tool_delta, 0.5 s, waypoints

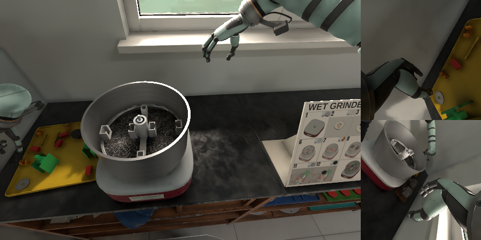R 119 229 453, -2 98 21, -100 0 -9, 50, tips 12 8 104, 18 70 105, 4 71 105. L -548 456 260, 5 92 -39, 99 -1 11, 25, tips 13 -14 105, 13 -66 105, 5 -37 63. Base. Camera 560, 1 75 66, 100 -1 0

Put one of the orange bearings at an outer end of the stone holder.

R500500500500500500501t500500500i500500500m500500500 L525478547498497494493t500494499i500509499m499500500 B500500500
